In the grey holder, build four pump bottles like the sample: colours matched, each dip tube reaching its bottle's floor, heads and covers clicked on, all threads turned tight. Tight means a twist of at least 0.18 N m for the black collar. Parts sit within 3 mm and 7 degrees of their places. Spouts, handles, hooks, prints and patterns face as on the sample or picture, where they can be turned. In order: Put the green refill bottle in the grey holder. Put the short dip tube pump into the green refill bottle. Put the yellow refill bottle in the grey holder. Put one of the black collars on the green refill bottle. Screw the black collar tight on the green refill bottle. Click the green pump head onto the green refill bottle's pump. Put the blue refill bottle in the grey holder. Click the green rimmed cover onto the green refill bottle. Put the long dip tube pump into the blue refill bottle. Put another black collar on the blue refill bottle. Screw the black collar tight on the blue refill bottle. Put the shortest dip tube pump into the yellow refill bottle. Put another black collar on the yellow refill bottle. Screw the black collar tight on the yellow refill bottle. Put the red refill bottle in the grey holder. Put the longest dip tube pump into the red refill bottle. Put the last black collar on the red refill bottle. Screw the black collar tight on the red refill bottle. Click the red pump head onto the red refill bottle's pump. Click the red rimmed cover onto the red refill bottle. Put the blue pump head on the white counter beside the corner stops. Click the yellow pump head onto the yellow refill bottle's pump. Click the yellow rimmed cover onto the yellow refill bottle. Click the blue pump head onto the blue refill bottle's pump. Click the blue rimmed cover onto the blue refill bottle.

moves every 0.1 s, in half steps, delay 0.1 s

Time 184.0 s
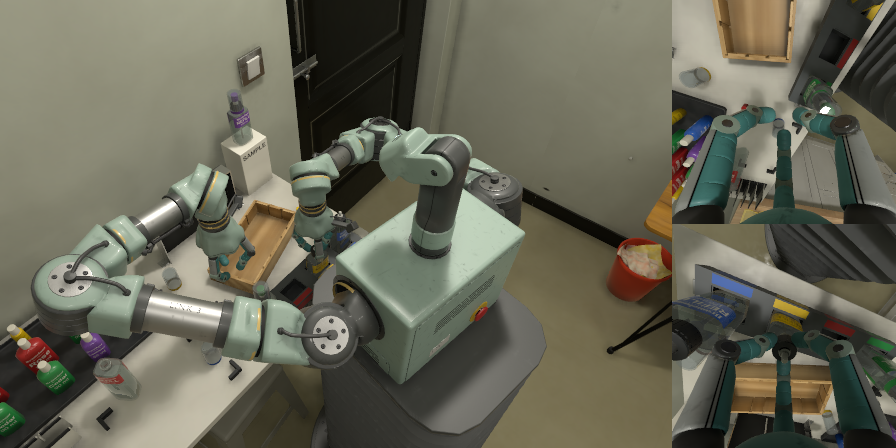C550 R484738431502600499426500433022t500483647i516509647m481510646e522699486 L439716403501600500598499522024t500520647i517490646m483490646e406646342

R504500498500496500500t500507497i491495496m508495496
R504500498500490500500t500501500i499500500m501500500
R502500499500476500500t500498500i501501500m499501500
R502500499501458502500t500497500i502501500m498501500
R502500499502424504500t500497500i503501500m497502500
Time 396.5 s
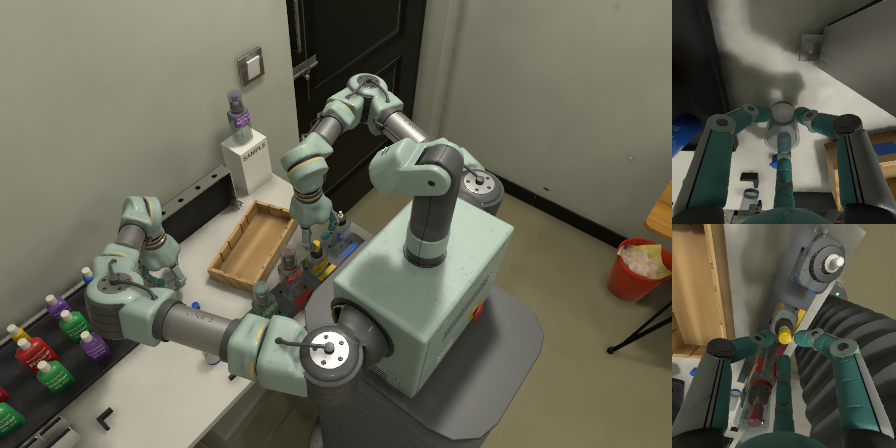C550 R483726431503600503571499430028t500478647i519511646m481511647e514672490 L393755423500600499512501599030t500521646i521488646m479489646e408676356

R504500498
hold
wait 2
R503478501 L504474498
R502458506 L506452498m511504496
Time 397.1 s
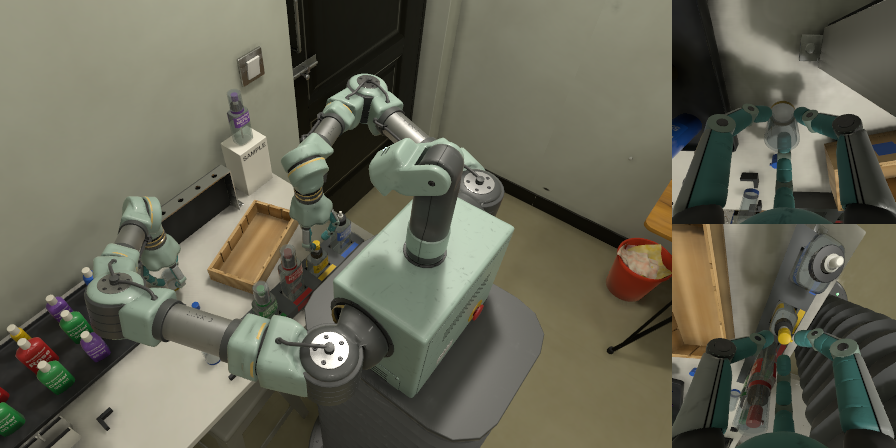C550 R483726431503600503571500430028t500478647i519511646m481511647e514672490 L393755423500600500512501599030t500521646i521488646m479489646e408676356

R504446524 L517432499500502500500
R507450549 L538428502
R508462583 L565422506500504500500
R511476606e595486545 L590420508500504500500
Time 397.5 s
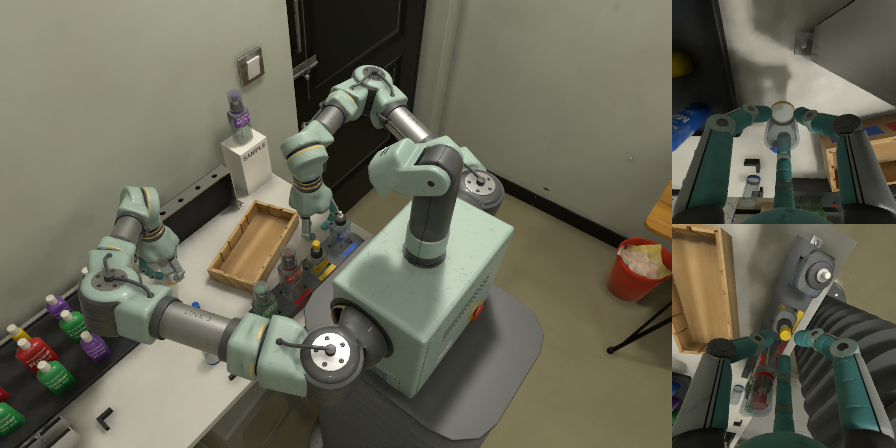C550 R483720433503600503571500430028t500478647i519511646m481511647e518667492 L394747423500600500513500599030t500521646i521488646m480488646e408670355

R511488621499500503500 L608422509500506500500
R513496625 L617426510500506500500
R511500625499500503500 L619430509500506500500i488507495m512505495
R511506625 L620434509500506500500
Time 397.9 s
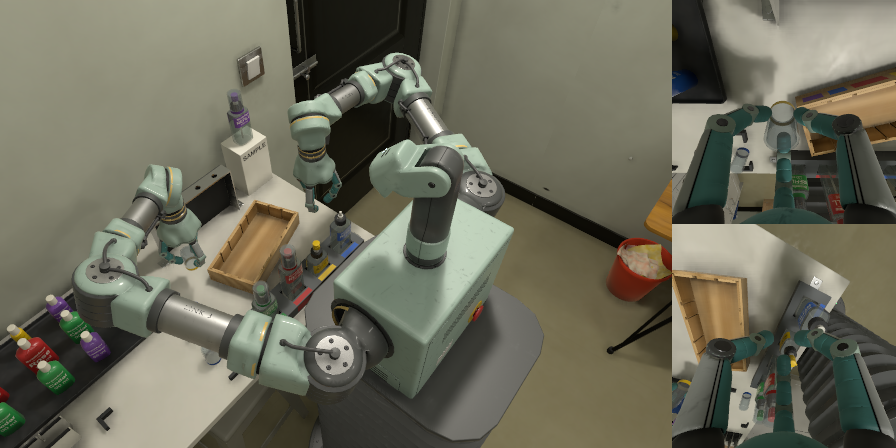C550 R484716455502600502571500430028t500478647i519511646m481511647e535665500 L412733424499600500516500599030t500521646i521488646m480488646e409661355

R510512624 L620440509497508499500t500491497m512506495
R509516622501500502500 L623442510499508498500i487507494
R510522619499500503500 L623444510499508498500t500491496m513507494
R510528617 L625448509499508498500i486507494
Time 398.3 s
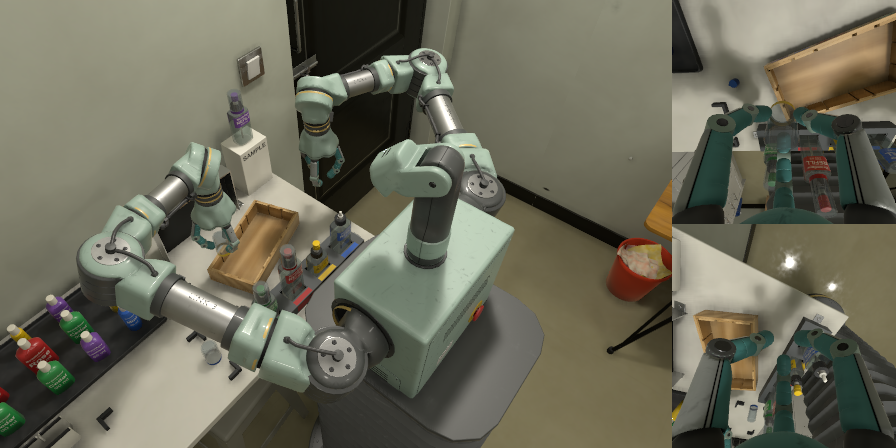C550 R486718477502600501571499430028t500478647i519511646m481511647e550665503 L433722426499600499521501598030t500521646i521488646m480488646e412654360

R509536611 L627452508500508500500
R506542599501498502500 L629456507500508500500t500491496
R506544571 L629462507500506500500m514507494
R503542544 L629472507499506498500
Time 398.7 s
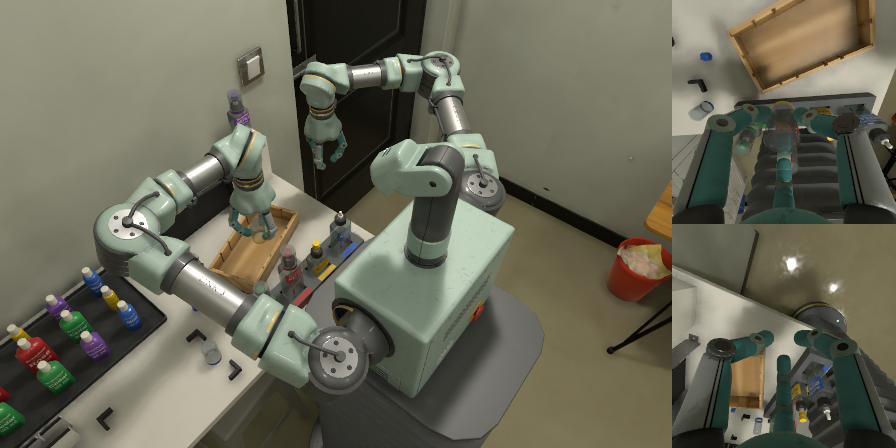C550 R488723495501600500571499430028t500478647i519511646m481511647e557668505 L452714428499600500525501597030t500521646i521488646m480488646e419648369

R501528519 L624488507499506498500
L615506506
L588532505
L556552500500502500500
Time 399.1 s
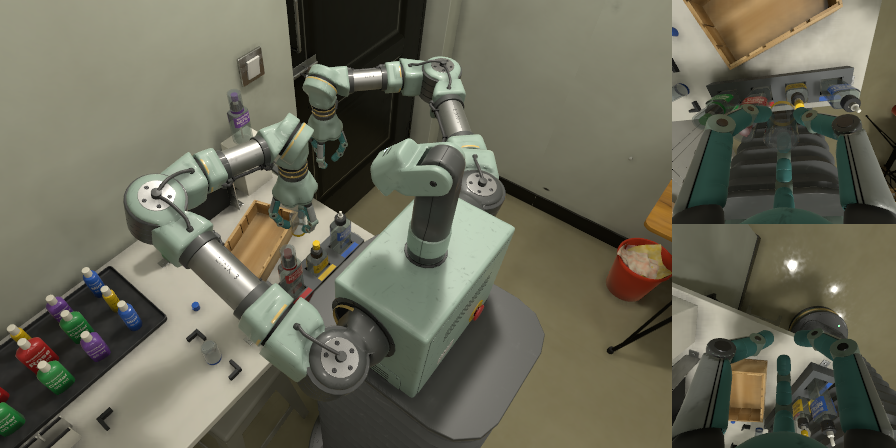C550 R488730504501600500572499430028t500478647i519511646m481511647e558671505 L477711430499600499529501596030t500521646i521487646m480488646e428645382

L525558498
L509548496
L501528497
hold
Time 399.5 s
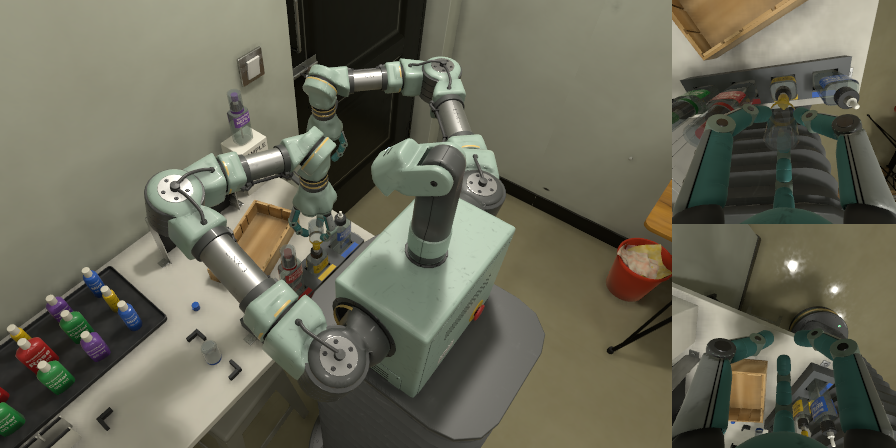C550 R488730504500600500572500430028t500478647i519511646m481511647e558671505 L484720431499600499529502596030t500521646i521487646m480488646e430651389

hold
hold
hold
hold
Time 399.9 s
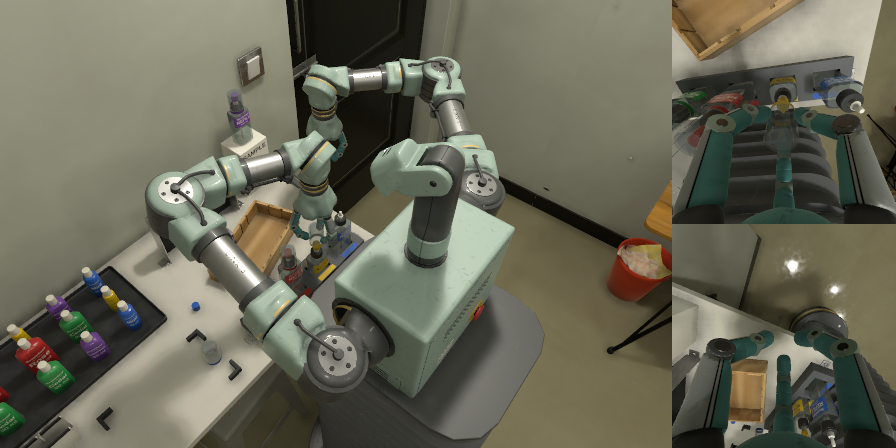C550 R488730504500600500572500430028t500478647i519511646m481511647e558671505 L484722431499600499530501596030t500521646i521487646m480488646e430652389

hold
R500498496
hold
L498498496
hold
hold
L500498496
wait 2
L499506498499500498500
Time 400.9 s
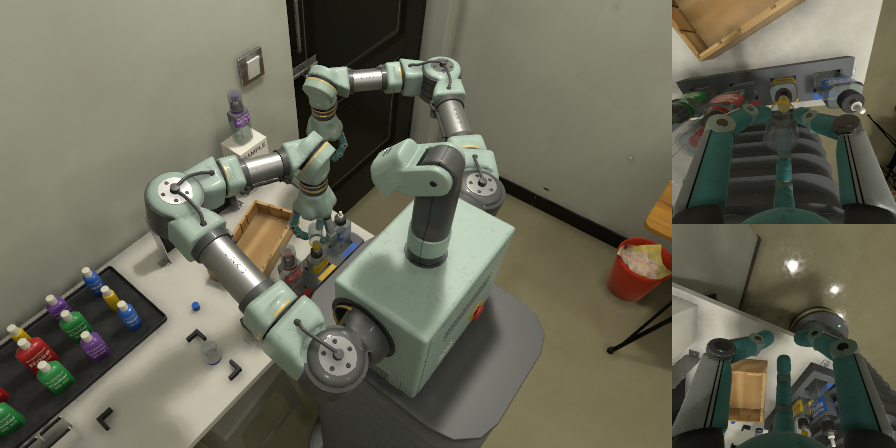C550 R488730504500600500572500430028t500478647i519511646m481511647e558671505 L484722431499600499530501596030t500521646i521487646m480488646e430652389

L498514501498500496500
L496526502
L498532501
L499534498
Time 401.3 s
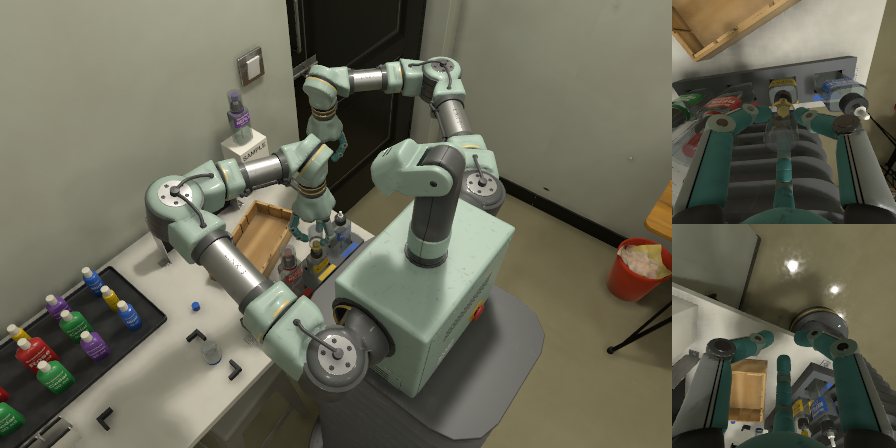C550 R488730504500600500572500430028t500478647i519511646m481511647e558671505 L484725431501600498530502596030t500521646i521487646m480488646e429654389

L503530497m514506494
L501522497
L501516497
L501514497
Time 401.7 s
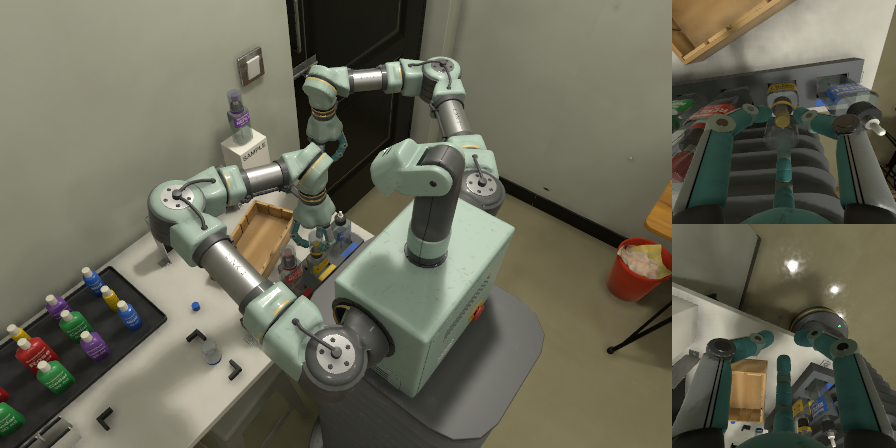C550 R488730504500600500572500430028t500478647i519511646m481511647e558671505 L484730432501600498530502596030t500521646i521488646m480488646e429658390

L500512496
Li485508493m515507493
Lt500490496i484509492m517508492
Lm518508492
